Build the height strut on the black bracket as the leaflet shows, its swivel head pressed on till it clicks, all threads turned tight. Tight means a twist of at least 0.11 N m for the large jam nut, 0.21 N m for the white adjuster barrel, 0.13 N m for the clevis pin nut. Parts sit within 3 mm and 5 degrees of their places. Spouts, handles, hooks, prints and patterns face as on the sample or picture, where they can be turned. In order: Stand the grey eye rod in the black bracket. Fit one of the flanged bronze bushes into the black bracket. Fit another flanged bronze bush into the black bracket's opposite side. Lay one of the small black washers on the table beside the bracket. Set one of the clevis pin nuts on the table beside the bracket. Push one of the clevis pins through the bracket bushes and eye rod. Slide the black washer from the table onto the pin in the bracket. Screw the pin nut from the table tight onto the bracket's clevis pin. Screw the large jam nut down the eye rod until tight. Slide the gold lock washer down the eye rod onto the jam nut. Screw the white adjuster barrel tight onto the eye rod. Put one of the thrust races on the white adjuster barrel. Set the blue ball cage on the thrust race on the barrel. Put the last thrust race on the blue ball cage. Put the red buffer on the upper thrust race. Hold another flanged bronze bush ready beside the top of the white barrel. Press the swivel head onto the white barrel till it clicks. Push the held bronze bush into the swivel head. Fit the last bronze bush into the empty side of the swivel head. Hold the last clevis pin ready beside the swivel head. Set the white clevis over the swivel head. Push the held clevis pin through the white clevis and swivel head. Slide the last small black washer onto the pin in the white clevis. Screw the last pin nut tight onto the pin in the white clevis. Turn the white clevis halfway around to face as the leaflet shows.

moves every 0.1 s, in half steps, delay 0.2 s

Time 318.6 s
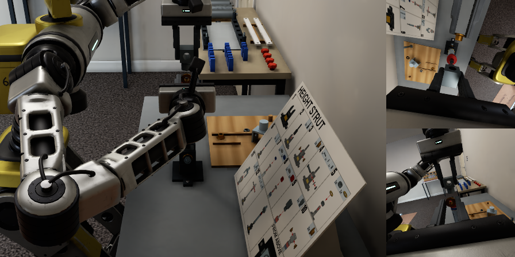C528 R497593492499500600600500501023e449599384 L497589512500600500400500499032e491546583

L499510485
L500512494
L499512498
L500510500
L500508500
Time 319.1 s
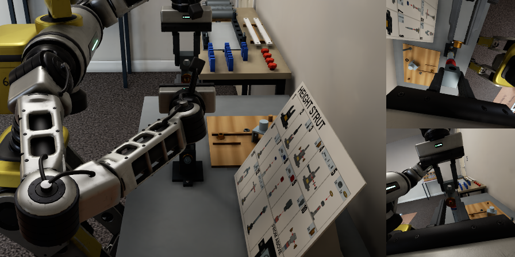C528 R497593492499500600600500501023e449600384 L497591509500600500400500499032e493547580

L500508500
hold
hold
L500506500
L500512500
L500514500
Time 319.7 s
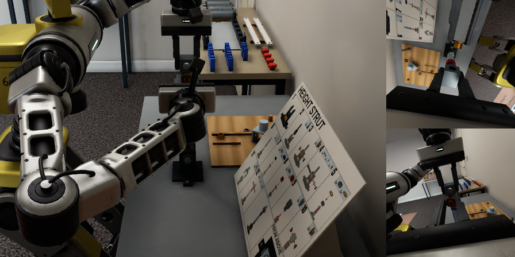C528 R497593492499500600600500501023e449599384 L497593509500600500400500499032e493548580

L500518500
L500518500
L500520500
L500524500
L500526500
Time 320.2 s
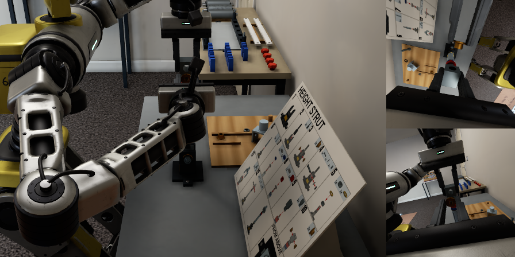C528 R497593492499500600600500501023e449599384 L497595509501600500400501499032e493549580

L500526500
hold
hold
R502500499 L500524500
L500526500
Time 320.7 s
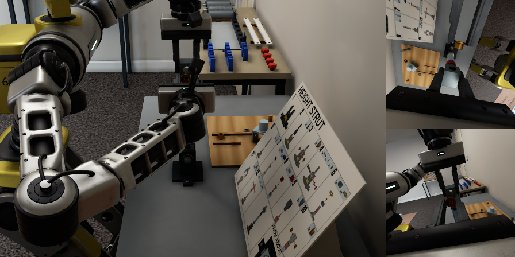C528 R497593492499500600600500501023e449600384 L497596509501600500400501499032e494549580

L500526500
L500530500
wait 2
L500518500
L500506500
L500500500
L500494500
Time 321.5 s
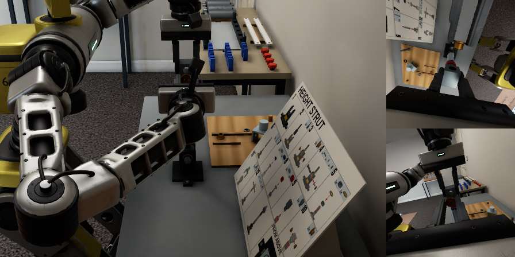C528 R497593492499500600600500501023e449600384 L497596509501600500400501499032e494549580

hold
hold
hold
R498500507 L500496500
R498500518 L500498500
R499500530
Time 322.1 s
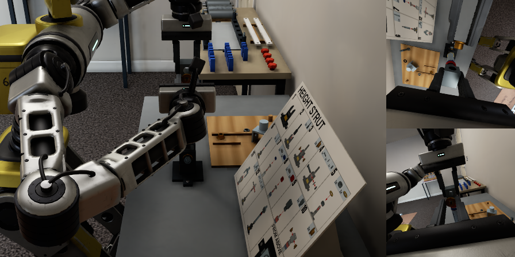C528 R497593492499500600600500501023e449599384 L497596509500600500400500499032e494549580

R501500536
R501500530
R499500520
R500500511
hold
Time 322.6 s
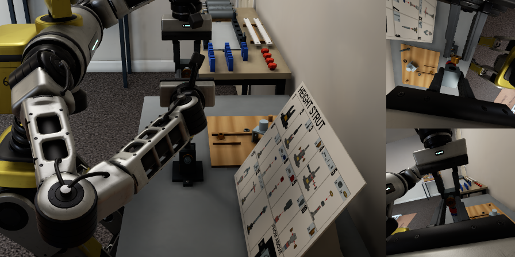C528 R497592499499500600600500501023e455603387 L497596509500600500400500499032e494549580

R500502500
hold
hold
hold
hold
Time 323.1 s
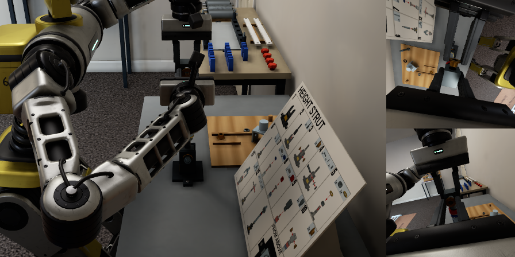C528 R497593500499500600600500501023e456604388 L497596509500600500400500499032e494549580

R500500504
R501500508
R499498509
R500500506
R502500506
R505500502
R503504501
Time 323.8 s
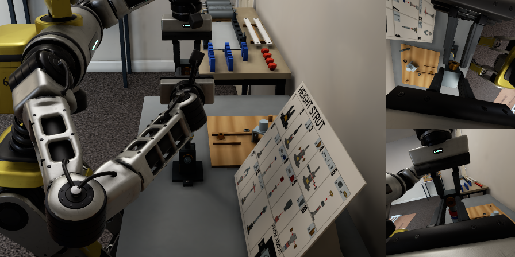C528 R497593502498500600600500502023e458604388 L497596509500600500400500499032e494549580

R498506501
R494502502
R494498502 L499498498
R496496501
R499494503
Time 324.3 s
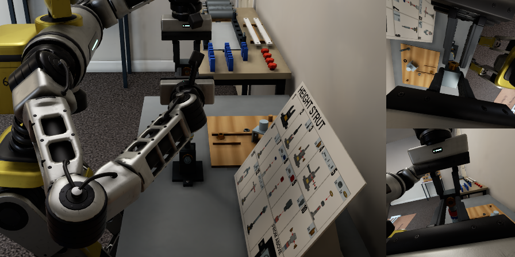C528 R497593502499500600600499501023e457605389 L497596509500600500400500499032e494549580

R503496503
R503502503
R501502504
R495502504 L499498496
R498502505
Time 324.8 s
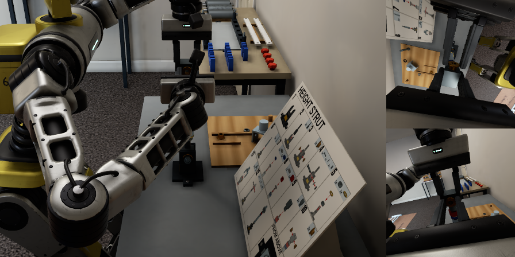C528 R497593502498500600600500502023e458605389 L497596509500600500400500499032e494549580

R500500506
hold
hold
hold
R499500509 L499498492
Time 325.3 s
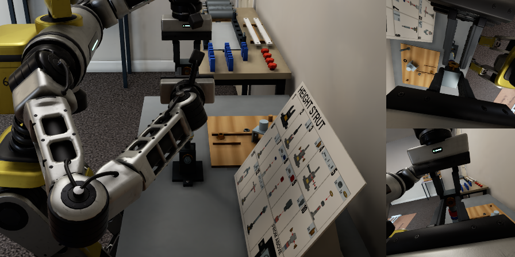C528 R497593503499500600600500501023e458605389 L497596509500600500400500499032e494549580

R499500513 L498498490
R499498515 L498498490
R498498518 L498498488
hold
R498500511
hold
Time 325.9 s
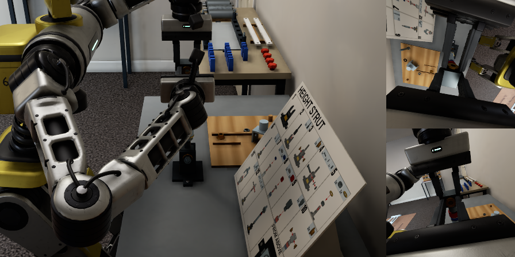C528 R497593504499501600600500501024e459605389 L497596509500600501400500498032e494549580

hold
R498500505 L500498494
R498500501501500502510 L499498498
R498500501501500502507
L500498500
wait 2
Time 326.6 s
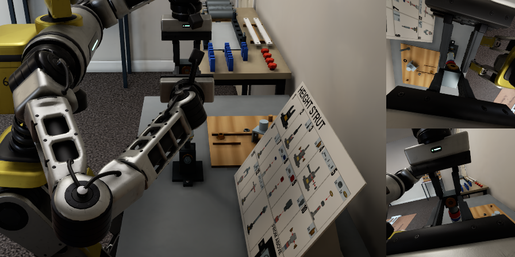C528 R497593504499500600600500501031e459605389 L497596509500600500400500499032e494549580

hold
R500500489
R501502480
R500502483
hold
hold
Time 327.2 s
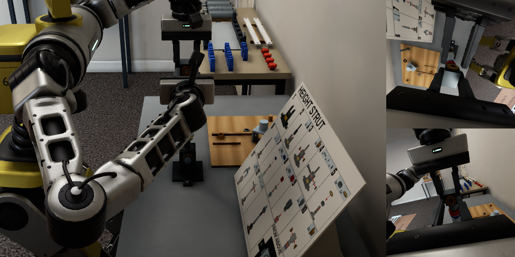C528 R497593502499500600600500501030e457605388 L497596509500600500400500499032e494549580

R500500500500500500482
hold
hold
hold
hold
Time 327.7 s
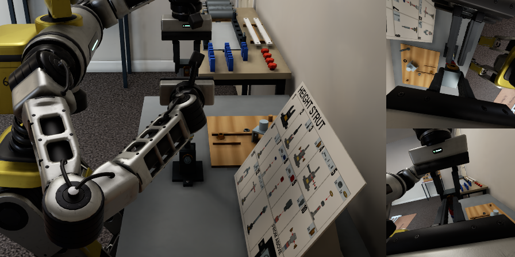C528 R497593501499500600600500501012e457604388 L497596509500600500400500499032e494549580

hold
R501500502
R500500506
R499500509
R499500509
R499500509
R500500511 L499498496
R498500511 L499498492
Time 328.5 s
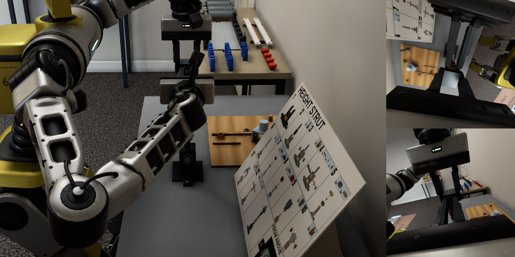C528 R497593503499500600600500501012e458605389 L497596509500600500400500499032e494549580

R499500515 L499498487
R498500518 L499498485
R499500520 L498498484
R498500522 L498498479
hold
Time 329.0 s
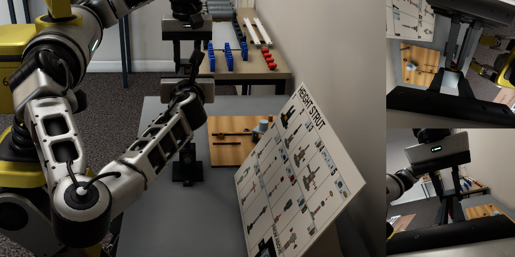C528 R498593504499500600600500501012e459605389 L497596509500600501400500498032e494549580

hold
R497500514 L495500482
R496500506 L496500489
R497500499 L497498493
R498500490 L499498498
R500500483
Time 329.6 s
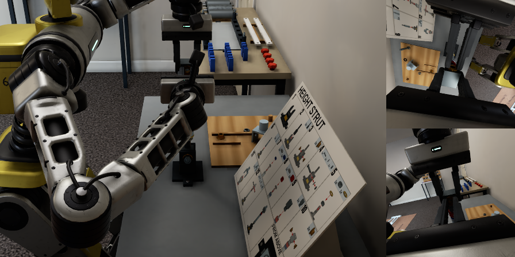C528 R497593504499500600600500501012e459606389 L497596509500600501400500498032e494549580

R501498480
R501500487
hold
hold
hold
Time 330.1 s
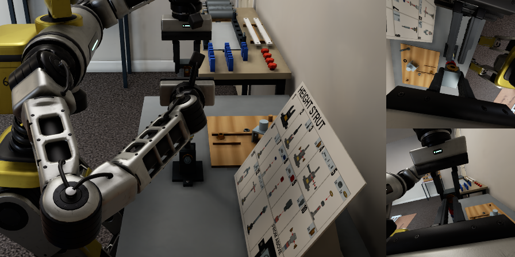C528 R497593500499500600600500501012e456604388 L497596509500600500400500499032e494549580

L500498500500490500500
L500498500500476500500
L500498500500454500500
L500498500500434500500
L500498500500412500500e485472501
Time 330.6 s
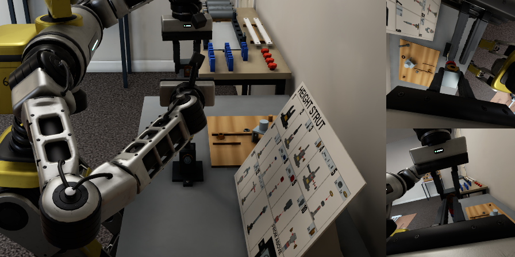C528 R497593500499500600600500501012e456604388 L497596509500600500400500490032e494549580

L500498500499398498500
L500498500499392498500
L500498500500394500500
L500498500500406500500
L500498500500422500500e483472496
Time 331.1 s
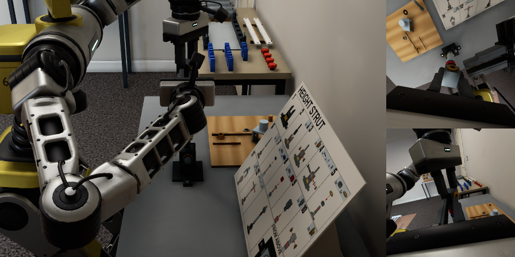C528 R497593500499500600600500501012e456604388 L497596509500600500449500414032e490542581

L500498500500446500500
L499498498500466500500
L499498498500484500500
hold
L500498500500498500500
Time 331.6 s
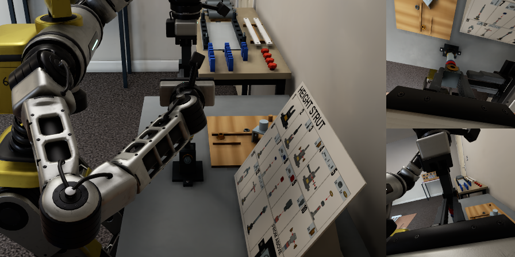C528 R497593500499500600600500501012e456604388 L497596509500600500501500400032e487537580

hold
L500500500500500500513
hold
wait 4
R500500489 L500488500
R500500477499500498525 L500474500
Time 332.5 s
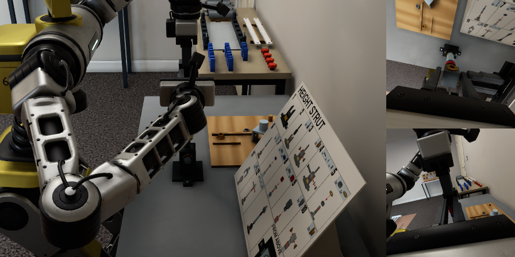C528 R497593500499500600600500501012e456604388 L497596509500600500502500400045e486536580

R501500463 L500458500
R503500458 L504448505500500500483
R513500473 L514456525
R525500497 L527474548
R539500524 L541490574
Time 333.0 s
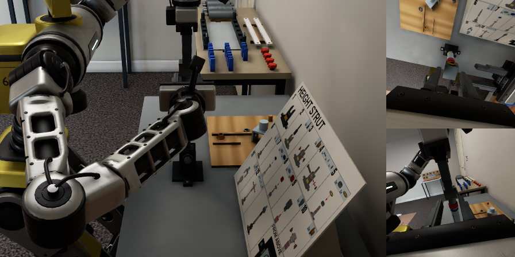C528 R498593494499500600600499501037e450601385 L497589509500600500502500400045e485534580

R549500543 L552500589
R551500553 L552506591500504500500
R545502551 L548514585500510500500
R531500537 L541540574500528500500
R519500523e525500516 L536568565500548500500e497546548
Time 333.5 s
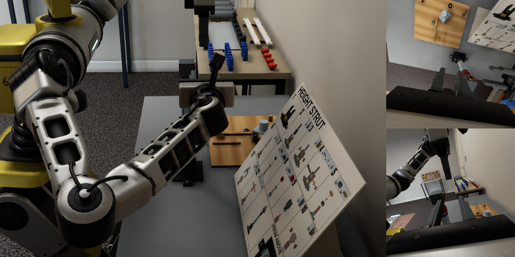C528 R508593500499500600600500501037e462607392 L508584529500600500500500400028e482539596

Re511496506 L528592551502564499500
R501500502 L523608538502576499500
L517618528500584500500
L512620521499586498500
R500500500 L509620518499586498500
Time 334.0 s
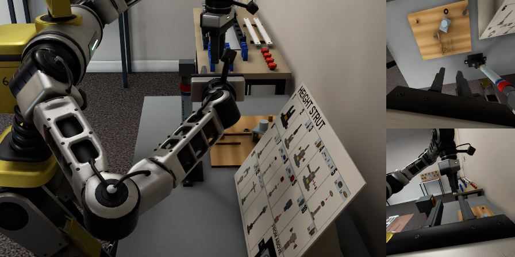C528 R513593506499500600600499501037e469609397 L518605546500600500454500411028e482553608

L508618516500584500500e507554508
L508610514500578500500
L507596512500568500500
L505574509500550500500
L504552505499532498500
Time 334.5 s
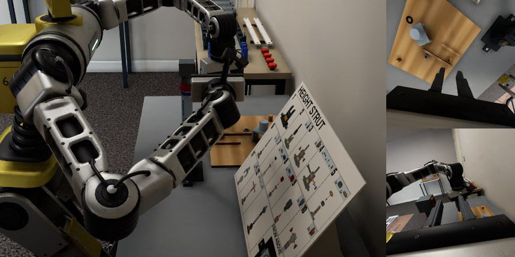C528 R513593506499500600600500501037e469609397 L520637551500600500404500471028e484570611

L501534504499516498500
L501522502
L500512500
hold
hold
